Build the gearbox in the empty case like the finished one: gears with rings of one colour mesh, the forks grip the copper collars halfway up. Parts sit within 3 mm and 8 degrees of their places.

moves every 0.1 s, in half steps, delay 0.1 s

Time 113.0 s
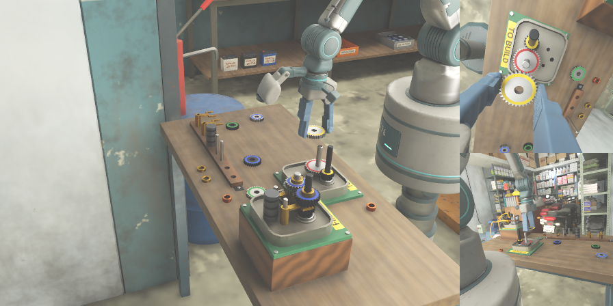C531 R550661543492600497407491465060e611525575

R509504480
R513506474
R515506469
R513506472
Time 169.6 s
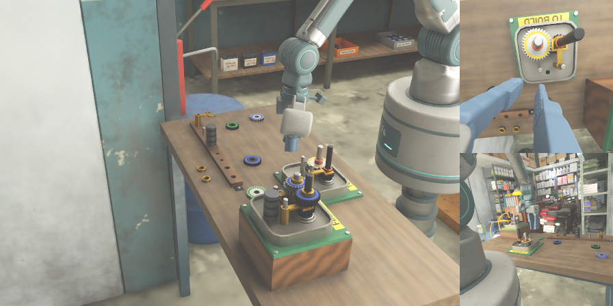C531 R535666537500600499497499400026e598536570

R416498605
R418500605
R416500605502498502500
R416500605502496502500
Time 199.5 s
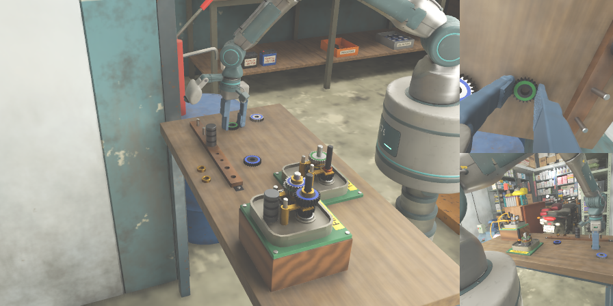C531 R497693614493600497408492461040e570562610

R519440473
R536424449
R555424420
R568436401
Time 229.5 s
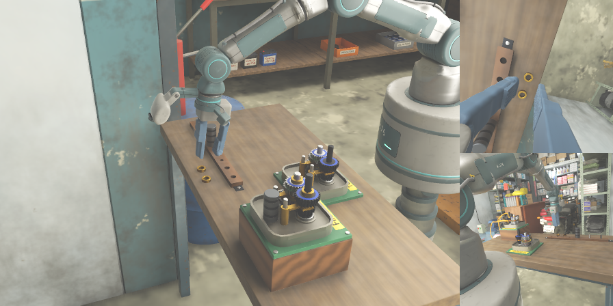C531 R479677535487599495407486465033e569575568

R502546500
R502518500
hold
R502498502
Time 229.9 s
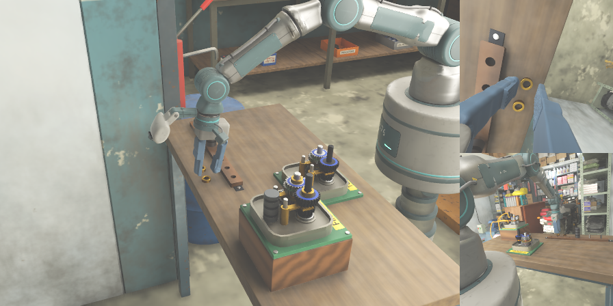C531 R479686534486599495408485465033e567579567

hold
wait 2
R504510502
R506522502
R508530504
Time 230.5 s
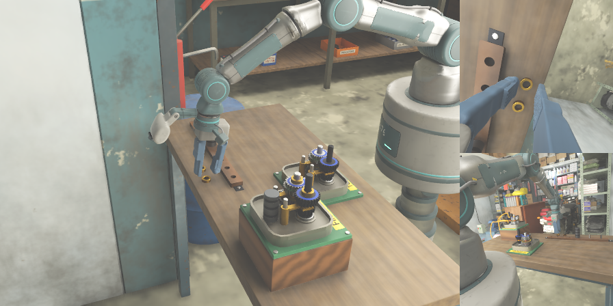C531 R479688535486599495408485465033e567580567

R506526504
R506518504
R504510502
hold
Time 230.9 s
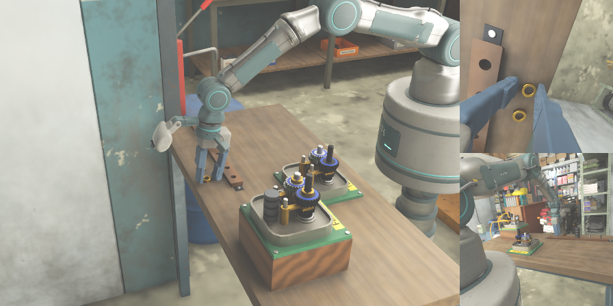C531 R480693535486599495408485465032e567581567

hold
hold
hold
hold
R502506502500500502485
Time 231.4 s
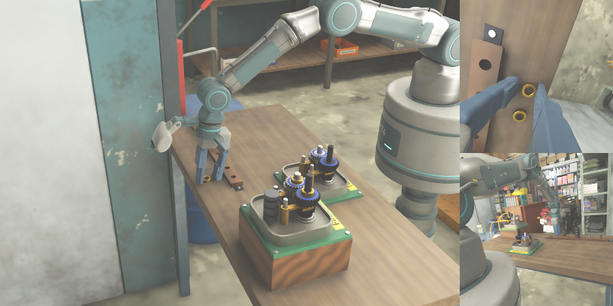C531 R480693535486599495408485465032e566582567

hold
hold
hold
R502504500
hold
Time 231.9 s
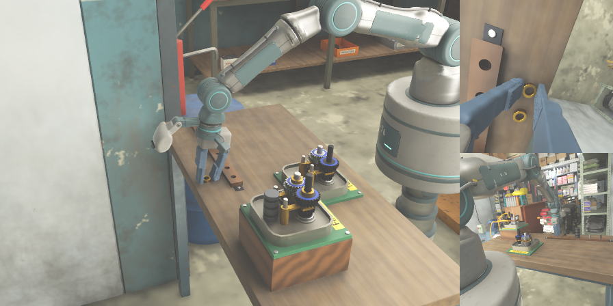C531 R480693535486599495408485465024e567582567

R502504500500500500490
hold
hold
hold
hold
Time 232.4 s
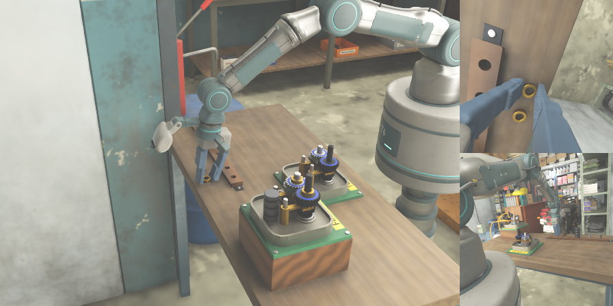C531 R480693535486599495408485465024e567582567

hold
R502488502
R502468502
R504430500
R508396500
R514372499
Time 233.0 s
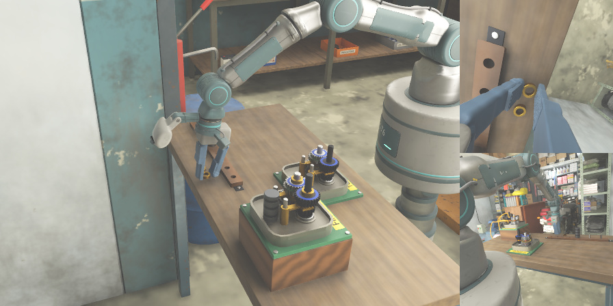C531 R480685535485599495408485465024e569574568

R522366501
R540370499
R564384496
R596424492
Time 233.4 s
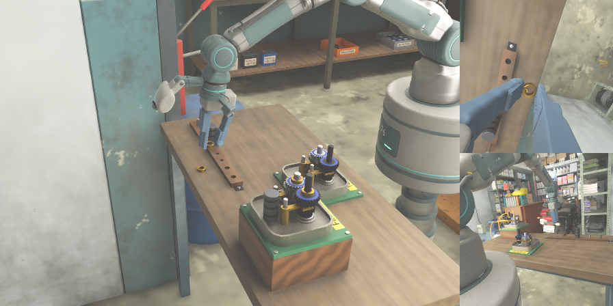C531 R485659534485599495408484465024e579555570

R624464491
R638492489500500498500
R640498489
R640500487
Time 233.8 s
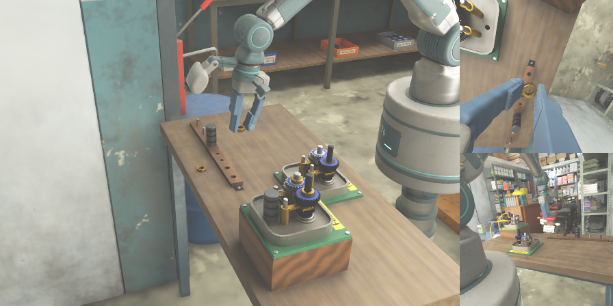C531 R510652533485599495408484465024e596537571

R640500487
R640498487
R640498489
R632500489
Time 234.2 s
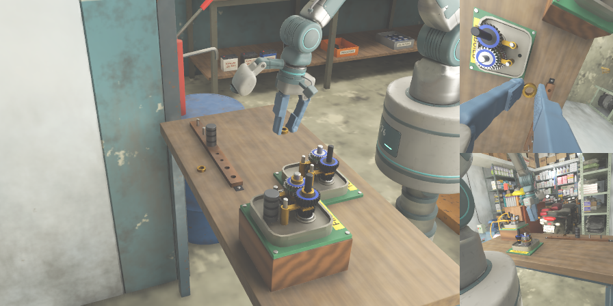C531 R538652530485599495408484465024e613525572

R616504490
R584508493
R550510496
R522508499
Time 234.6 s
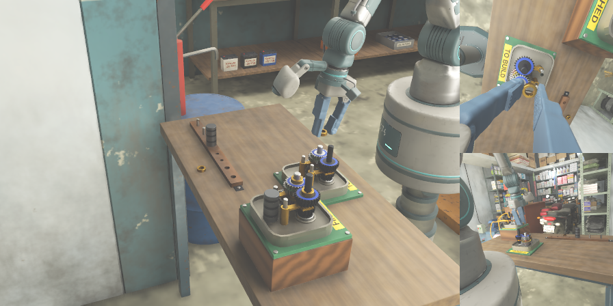C531 R559653529485599495408484465024e622521572

hold
hold
hold
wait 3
R504500498
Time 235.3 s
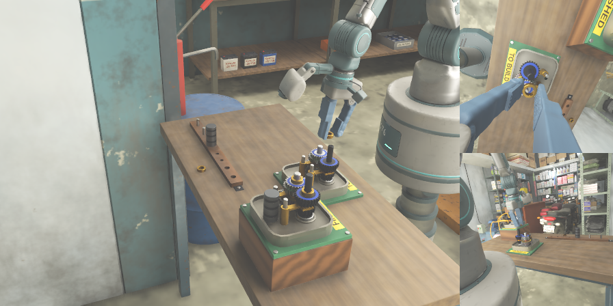C531 R560654529486599495408485465024e622521572

R506504494
R508508488
R507510484500500502500
R507510486
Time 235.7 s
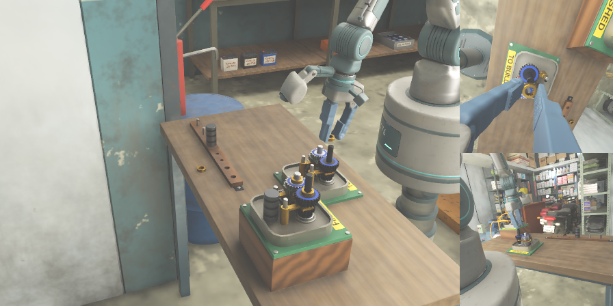C531 R561656526485599495408485465024e621522570

R508508490
R504506496
R502506500
R502508502
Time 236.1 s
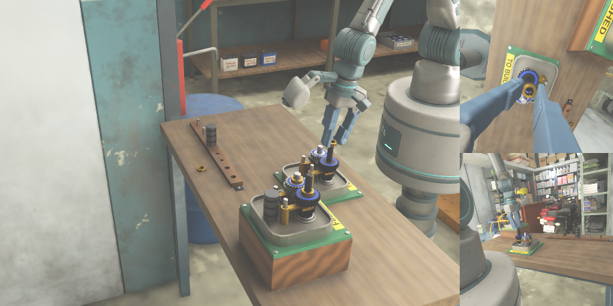C531 R562658525485599495408484465024e620523569

R502510502
R502516502
R500524502
R500532502
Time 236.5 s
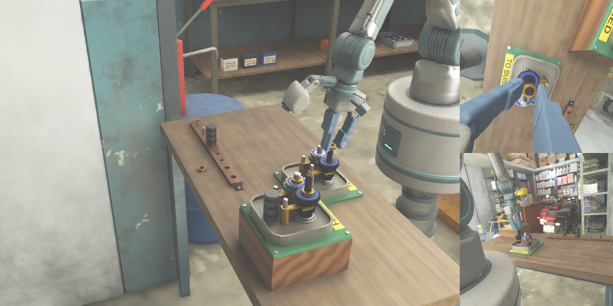C531 R562662525485599495408484465024e618524567

R500536502
R500534502
R502526502
R502516500
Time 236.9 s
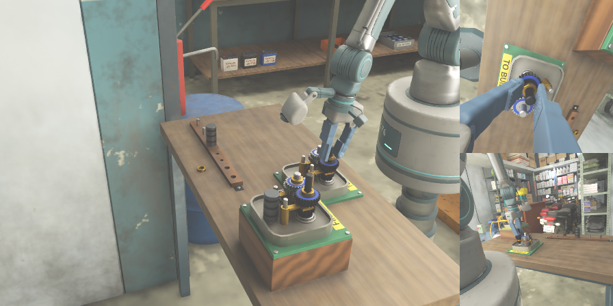C531 R562669525485599495408484465024e614528564

R502508502
hold
R500500502500500502510
R500500502500500502507
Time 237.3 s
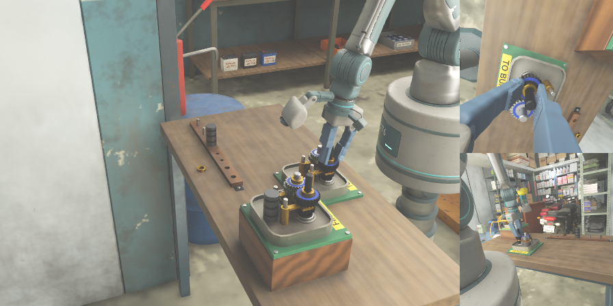C531 R562670525485599495408484465026e613528563

hold
hold
hold
hold
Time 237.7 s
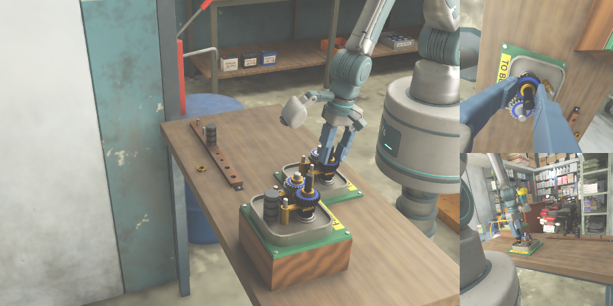C531 R562670524485599495408484465031e613528563

hold
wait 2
R500498502
R498494500
R498480500
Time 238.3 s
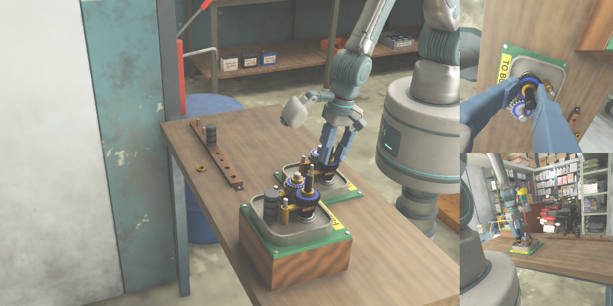C531 R562670524485599495408484465031e613528563

R500462502
R502434504
R494414504500498500505
R458412514500492500500
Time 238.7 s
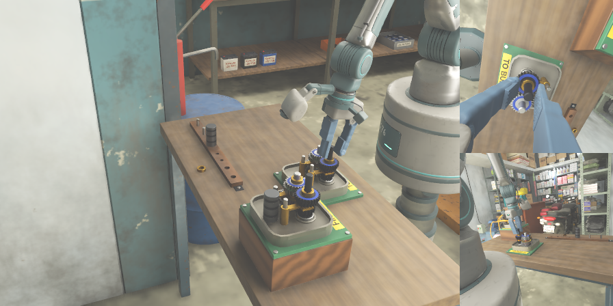C531 R561661524484599495408484465031e619523568

R417428525500482500500
R383456534500474498500
R371478537500468500500
R367492539500464500500
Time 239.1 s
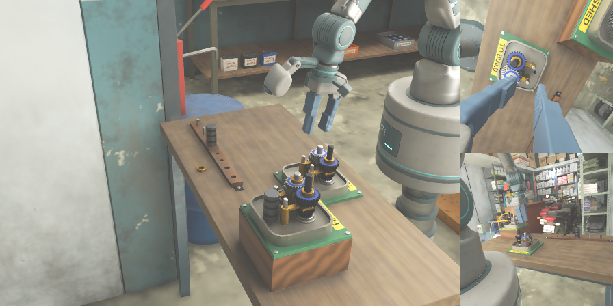C531 R543649529487599493413485452036e612525573

R369496541500460502500
R369498541500456502500
R369498539500454502500
R369500539500454502500
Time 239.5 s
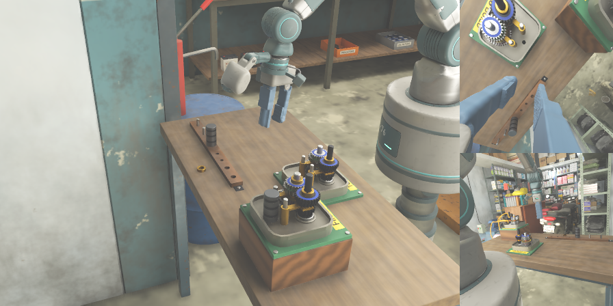C531 R516648536490599489431485429036e595536575

R371510537500456502500
R381536534498456502500
R395566532498458502500
R419596525500460502500
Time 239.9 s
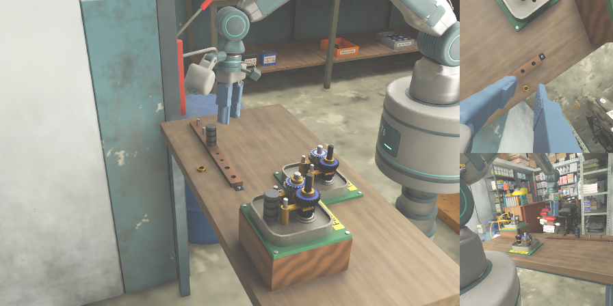C531 R490653542494599486456485411036e576556577

R445616516500464504500
R468620509500470504500
R484610505500476502500
R496582500500486502500
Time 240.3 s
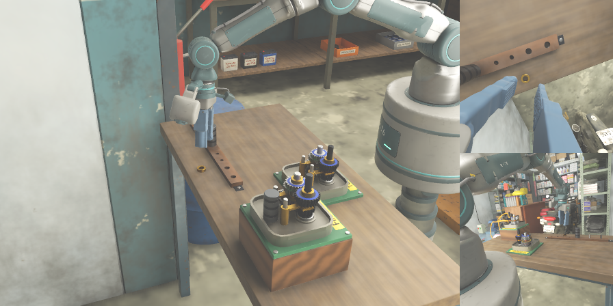C531 R479676545497599485479485403036e565577577

R500554500500494502500
R502522500500498502500
R502506502
hold
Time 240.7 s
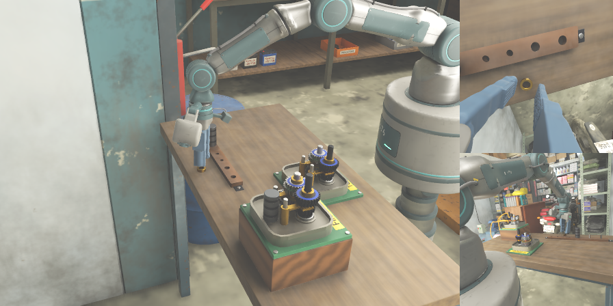C531 R478686545498599485484485402036e564582576

hold
hold
R502510502
R502524504
R502532504
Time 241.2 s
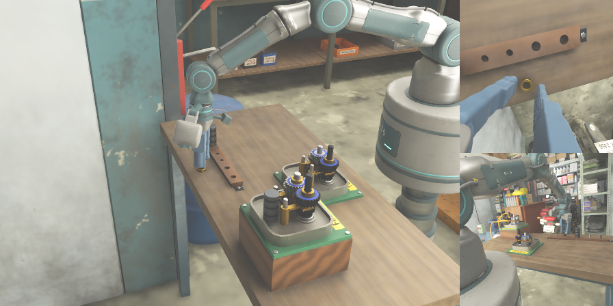C531 R478689545498599485484485402036e563584576

R502526504500500500495
R502518504
R502510504
R502508502
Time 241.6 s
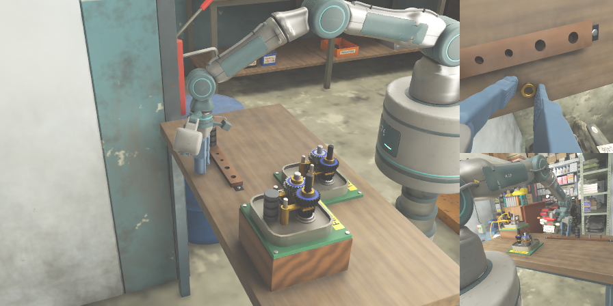C531 R478693546498599486484486402030e562586576

R502506498498500502486
hold
hold
hold
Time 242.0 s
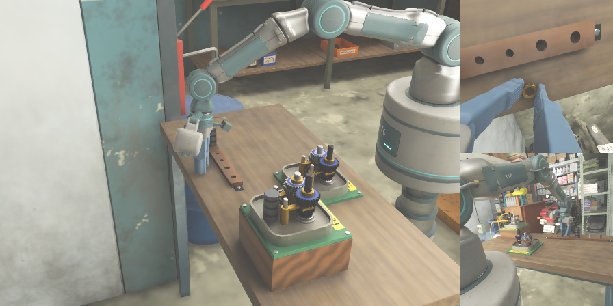C531 R478693546497599485484485402024e562586577

hold
R502504500500500500490
hold
hold
R502490500
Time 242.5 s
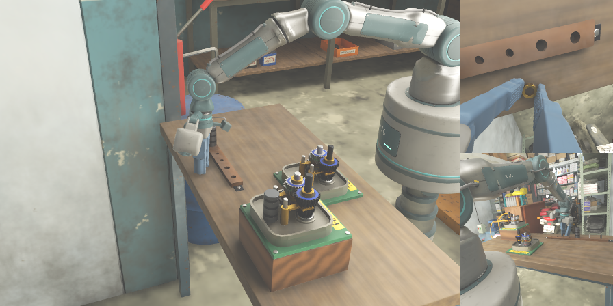C531 R478693546498599485484485402024e562587577

R504472498
R504436498
R510406502
R514382501498506500500
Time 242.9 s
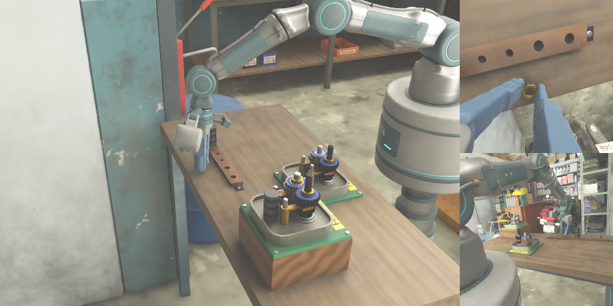C531 R478683546497599485484485402024e565579577

R528378499500516498500
R550386496500528498500
R578408493500536500500
R604446490500544500500
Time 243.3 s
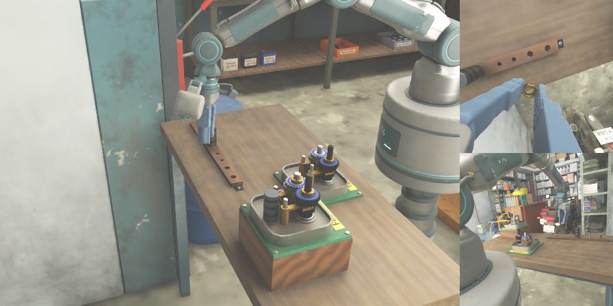C531 R485663545495599485471485406024e575557578

R622478488500548498500
R630498487500552498500
R630498487500554498500
R632498487500554498500
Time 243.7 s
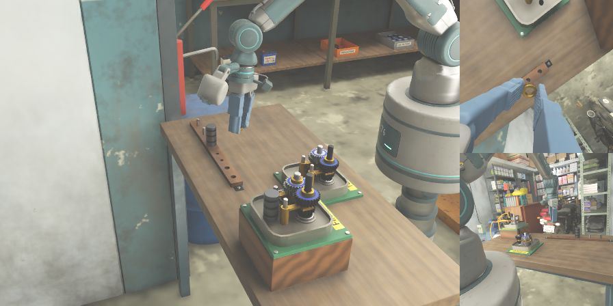C531 R510659543490599488440484422024e592538577

R632498489500552498500
R632498489500550498500
R628498489500546498500
R618500490500538498500
